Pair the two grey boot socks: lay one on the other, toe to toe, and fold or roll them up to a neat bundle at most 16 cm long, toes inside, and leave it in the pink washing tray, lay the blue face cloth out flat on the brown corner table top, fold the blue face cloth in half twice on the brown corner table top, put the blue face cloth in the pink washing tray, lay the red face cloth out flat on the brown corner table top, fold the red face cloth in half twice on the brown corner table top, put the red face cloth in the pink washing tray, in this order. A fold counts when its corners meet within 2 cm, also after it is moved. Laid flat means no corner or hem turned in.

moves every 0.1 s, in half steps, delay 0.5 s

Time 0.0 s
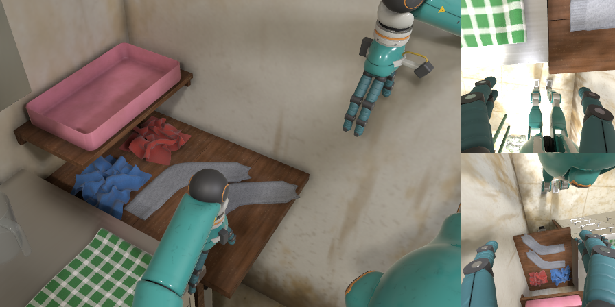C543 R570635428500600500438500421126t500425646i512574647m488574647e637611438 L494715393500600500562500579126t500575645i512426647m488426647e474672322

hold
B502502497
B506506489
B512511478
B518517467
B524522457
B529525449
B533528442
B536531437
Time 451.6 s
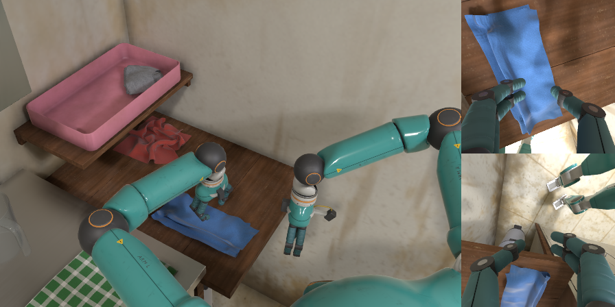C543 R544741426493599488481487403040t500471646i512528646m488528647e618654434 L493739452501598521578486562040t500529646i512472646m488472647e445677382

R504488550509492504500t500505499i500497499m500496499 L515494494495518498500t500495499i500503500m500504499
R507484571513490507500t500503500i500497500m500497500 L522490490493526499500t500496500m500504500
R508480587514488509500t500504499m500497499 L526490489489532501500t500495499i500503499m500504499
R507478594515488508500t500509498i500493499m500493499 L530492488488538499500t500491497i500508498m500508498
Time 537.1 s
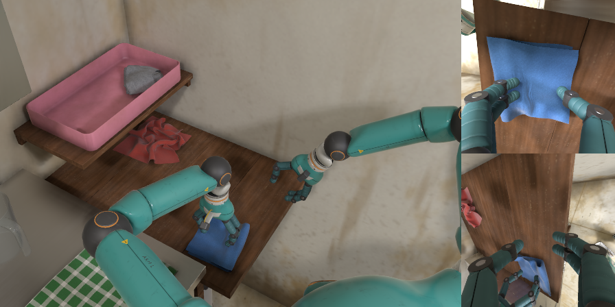C543 R542736470451585521573553456046t500468646i512531647m488531646e628647431 L497749437501600500409501542059t500539645i512462647m488463647e446679382

L500506500
L500508500
L500508500
hold
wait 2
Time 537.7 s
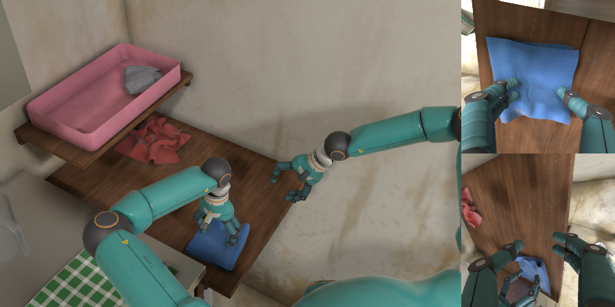C543 R542736470451585521573553456046t500468646i512531647m488531646e628647431 L497750437501600499409501542059t500539645i512462647m488463647e446679382

L500500500
L500502500
L500504500
hold
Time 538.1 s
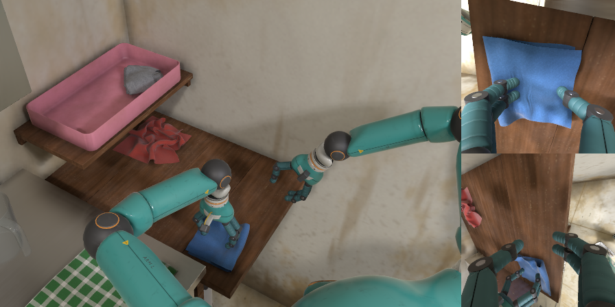C543 R542736470451585521573553456046t500468646i512531647m488531646e628647431 L497751437501600499409501542059t500539645i512462647m488463647e446680382

L500502500
L500502500
L500504500
L500502500
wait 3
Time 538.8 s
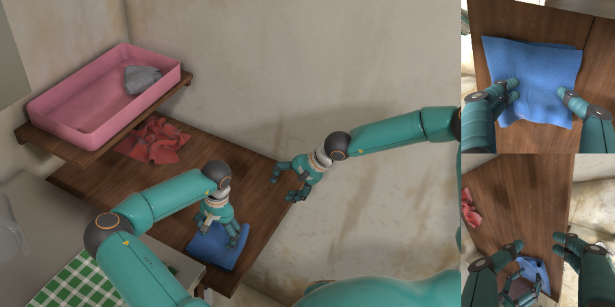C543 R542736470451585521573553456046t500468646i512531647m488531646e628647431 L497752437501600499409501542059t500539645i512462647m488463647e446680382

L500502500t500501500
L500504500
hold
L500504500
hold
Lm500499500
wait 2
L498504501500506500500i500499500
L499504503500516500500
L500504504500522500500
L502504504500524500500
L502504504500528500500m500499500
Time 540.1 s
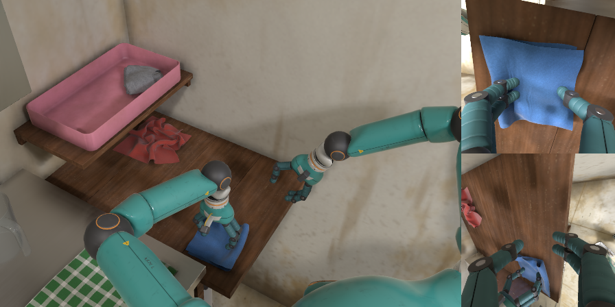C543 R542736470451585521573553456046t500468646i512531647m488531646e627647431 L497752437501600499409501542060t500539645i512462647m488462647e446681382

L501504506500534500500
L501504506500538500500i500501500
L501504506500540500500
L501504506500540500500
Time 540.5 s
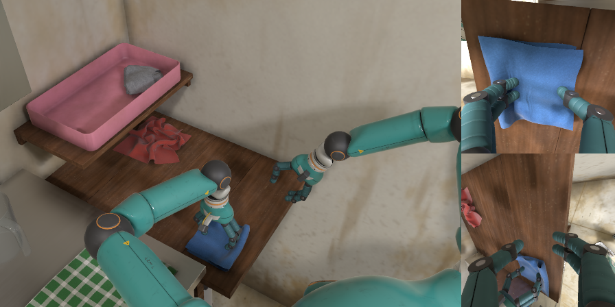C543 R542736470451585521573553456046t500468646i512531647m488531646e628647431 L497752437501600499414501551060t500539645i512461647m488462647e447681382

L501504506498538501500
L503504505498538501500
L503504505500538500500
L505504504500538500500
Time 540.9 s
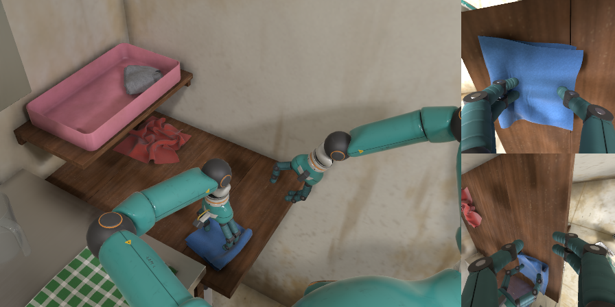C543 R542736470451585521573553456046t500468646i512531647m488531646e628647431 L497753439501600499431501572060t500539645i512461646m488462646e448681383

L505504504500540500500i500501500
L505504504500540500500
L505504504500538500500t500501501
L505504504500530500500
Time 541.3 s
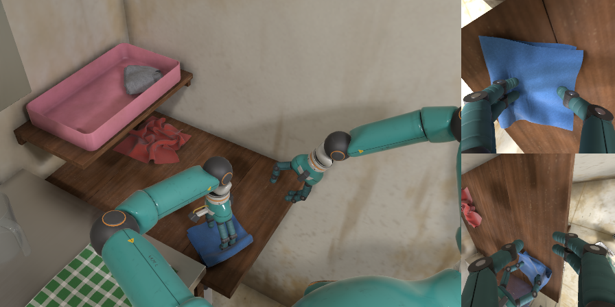C543 R542736470451585521573553456046t500468646i512531647m488531646e628647431 L498753440501600499451502587060t500539645i512462646m488462646e449681384

Lm500499501
L500506500500504500500
hold
Li500502500
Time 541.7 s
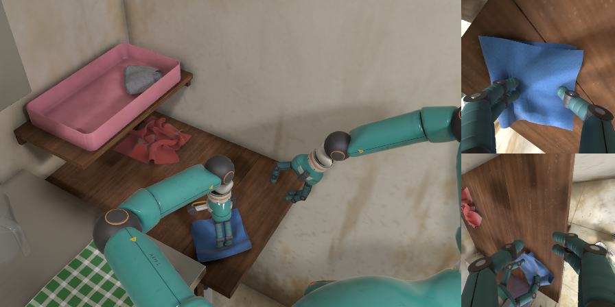C543 R542736470451585521573553456046t500468646i512531647m488531646e628647431 L498753441500600499478501598060t500539645i512462646m488462646e450681385

L500506500500508500500m500499500
L503504501500524500500
L505504504498534501500t500502500
L505506504498538501500
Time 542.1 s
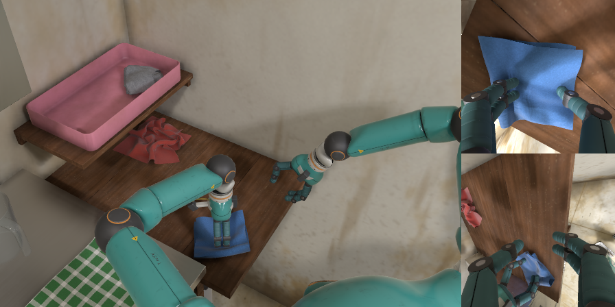C543 R542736470451585521573553456046t500468646i512531647m488531646e628647431 L499752441500600499491501600060t500539646i512462646m488462647e451681386

L506504503500540500500t500501499
L506504503500538500500
L506506503500538500500i500500501
L508504502500540500500
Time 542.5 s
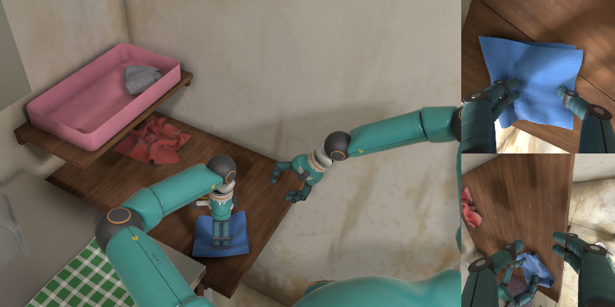C543 R542736470451585521573553456046t500468646i512531647m488531646e628647431 L499752442500600499502501600059t500539646i512462646m488462647e451681386

L510504501500540500500
L510504501500538500500t500501500i500501500
L510504501500538500500
L510506501500538500500m500499500
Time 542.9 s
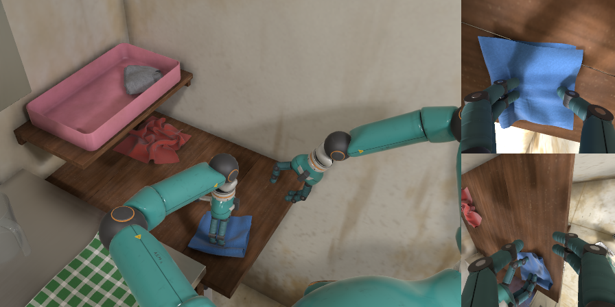C543 R542736470451585521573553456046t500468646i512531647m488531646e628647431 L501753443500600499530501595059t500539645i512463646m488462647e452681387

L512504501500538500500t500501501
L512504501500540500500
L513504502500540500500
L512506501500538500500
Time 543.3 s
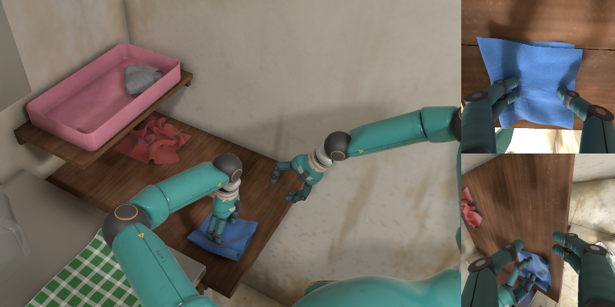C543 R542736470451585521573553456046t500468646i512531647m488531646e628647431 L503752443499600499556501583060t500539645i512462647m488462647e454681388

L512506501499538498500
L511506499499538498500i500501499
L510506497500540500500
L509506495500540500500
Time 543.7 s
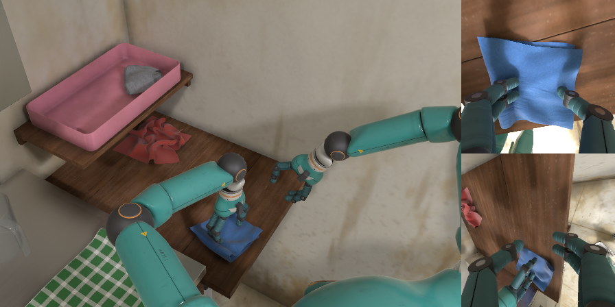C543 R542736470451585521573553456046t500468646i512531647m488531646e628647431 L505752443499600499580502561060t500539646i512462647m488462647e456681389

L509506495500538500500
L508504494498538501500
L508506494498540501500t500502500
L506506494500540500500
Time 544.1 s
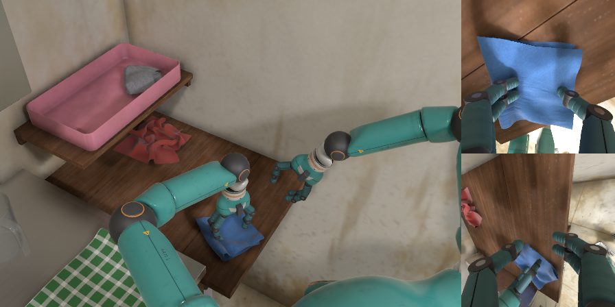C543 R542736470451585521573553456046t500468646i512531647m488531646e628647431 L507753443499600500593501536060t500539646i512462646m488462647e457681390

L508504494500538500500i500500501
L508504494500538500500
L509504495500540500500i500499501
L507504496498538501500
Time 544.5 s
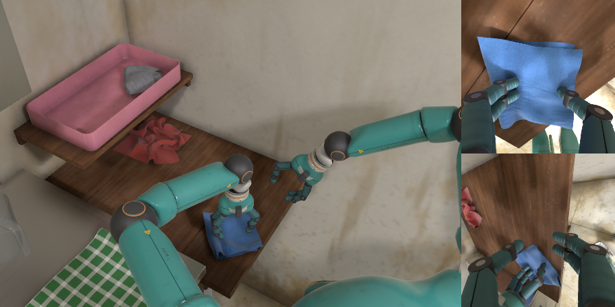C543 R542736470451585521573553456046t500468646i512531647m488531646e628647431 L509753442499600500600501508060t500539646i512463646m488462647e457681390

L507506496498536501500
L507504496500532500500m500499500
L506504494500528500500m500499500
L504504495500526500500m500500501
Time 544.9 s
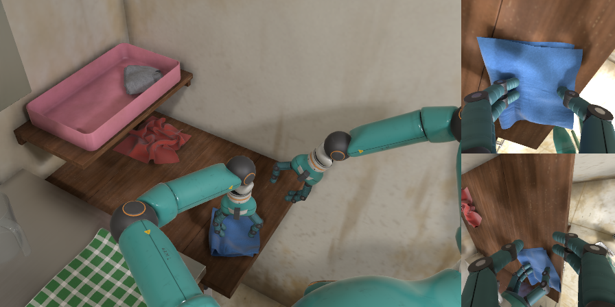C543 R542736470451585521573553456046t500468646i512531647m488531646e628647431 L510752441499600501599501483060t500539645i512462647m488462647e457680390

L505504497500522500500m500501500
Lm500501500
hold
Li500500499m500499500
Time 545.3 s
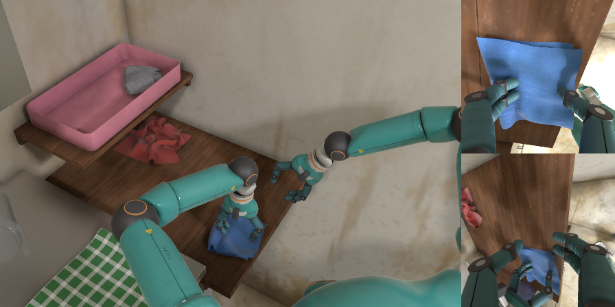C543 R542736470451585521573553456046t500468646i512531647m488531646e628647431 L512752441499600501590501457060t500539645i512462647m488462647e458680391

hold
Rt500495500i500505500m500505500 L502492499t500499500i500501500m500501500
L502466499t500498500i500502500m500502500
R499500498m500505500 L501450497501490502500t500494499i500505500m500505499
